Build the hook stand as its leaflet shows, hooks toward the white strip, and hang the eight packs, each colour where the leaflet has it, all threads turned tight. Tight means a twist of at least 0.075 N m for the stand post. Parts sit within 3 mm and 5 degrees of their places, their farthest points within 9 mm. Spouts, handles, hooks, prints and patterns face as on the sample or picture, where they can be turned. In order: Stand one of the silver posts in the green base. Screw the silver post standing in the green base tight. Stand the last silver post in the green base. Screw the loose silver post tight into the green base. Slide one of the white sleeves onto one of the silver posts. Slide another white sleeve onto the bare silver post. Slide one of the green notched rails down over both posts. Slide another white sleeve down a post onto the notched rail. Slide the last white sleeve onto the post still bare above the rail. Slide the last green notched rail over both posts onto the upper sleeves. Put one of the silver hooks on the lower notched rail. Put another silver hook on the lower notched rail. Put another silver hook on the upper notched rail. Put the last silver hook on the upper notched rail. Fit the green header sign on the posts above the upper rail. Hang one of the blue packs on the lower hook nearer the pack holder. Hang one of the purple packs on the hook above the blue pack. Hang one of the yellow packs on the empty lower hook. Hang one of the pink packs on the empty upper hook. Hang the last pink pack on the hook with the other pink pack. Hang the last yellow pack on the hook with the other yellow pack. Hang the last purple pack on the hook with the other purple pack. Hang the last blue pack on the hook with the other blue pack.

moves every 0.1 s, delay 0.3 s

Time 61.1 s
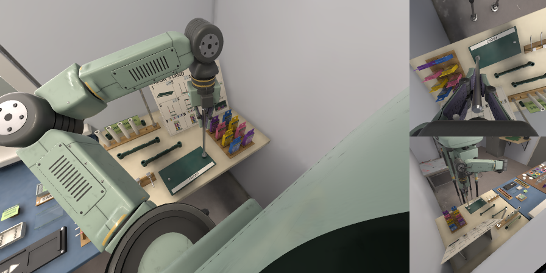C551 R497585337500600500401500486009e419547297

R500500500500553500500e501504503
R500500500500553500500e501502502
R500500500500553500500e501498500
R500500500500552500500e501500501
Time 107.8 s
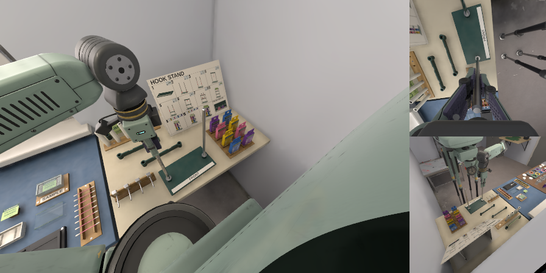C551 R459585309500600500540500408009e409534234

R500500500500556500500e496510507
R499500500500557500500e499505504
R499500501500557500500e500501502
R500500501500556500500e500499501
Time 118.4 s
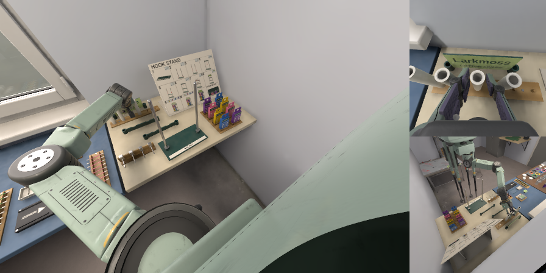C551 R384629410459574553580500560034e407575287

hold
hold
hold
hold
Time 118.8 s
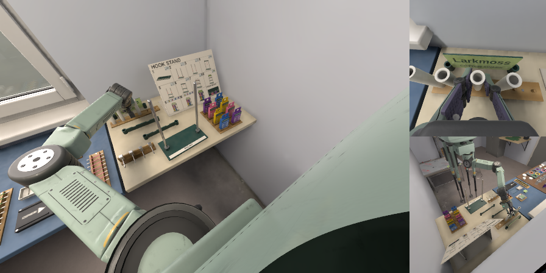C551 R384629410459574553580500560020e407575287

R500500500500500500496
hold
hold
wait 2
R500490500
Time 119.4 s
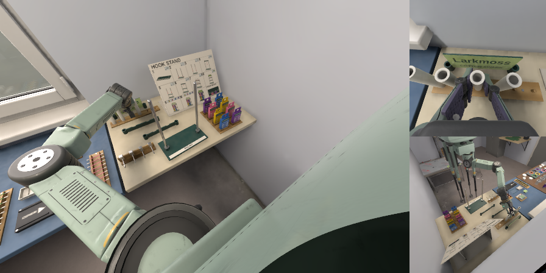C551 R384629410459574553580500560020e407575287

R501477500
R503462499500504500500
R505454497501508501500e496481490
R510449493501510501500e494481481
R517450489501511500500
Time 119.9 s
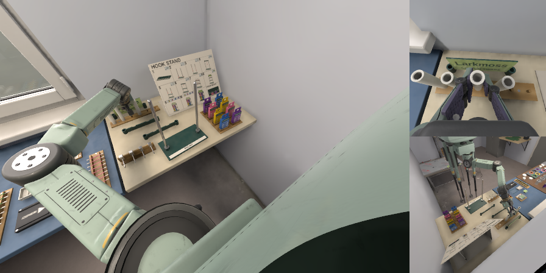C551 R384622410460574554580500560020e407573287

R522451484501511500500
R526454479501512500500
R529459476501512500500
R531462473501512500500
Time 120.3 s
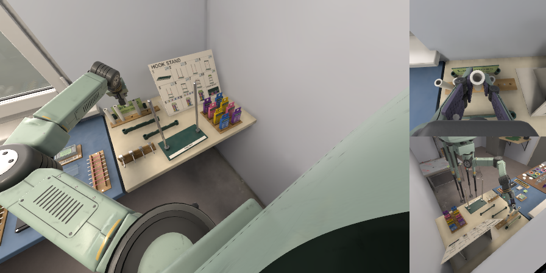C551 R390601406467573560588500547020e405565280

R532465470500512500500
R534467468500512500500
R535470467500512500500
R535472466499512500500
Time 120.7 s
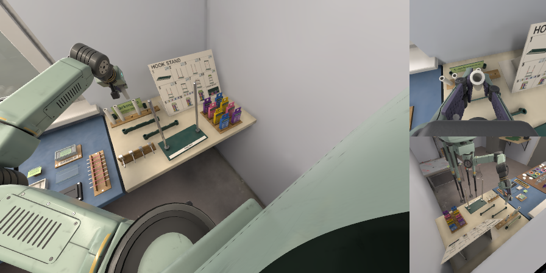C551 R402584395478571566595500532020e402556268

R535473465499512499500e499496476
R536473464499512499500e499499477
R535473464499512499500
R535474465499512499500
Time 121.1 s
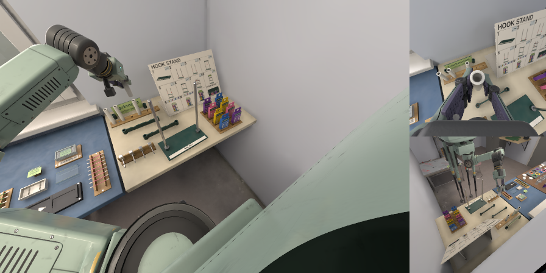C551 R417571381489571569599501515020e401551255

R536474465498512499500
R537474465498512500500
R535475467498512500500
R532478471498511499500
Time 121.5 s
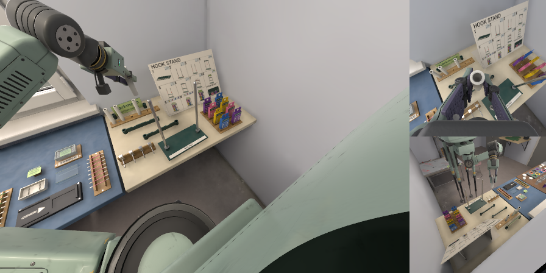C551 R432559366501572569600501498020e401550246

R527485477498509499500
R519495485499506500500
R509502493
R503505498
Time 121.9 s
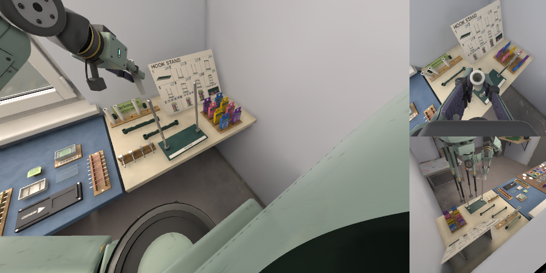C551 R446549352512574567598500482020e402548241

R501504500
hold
hold
hold
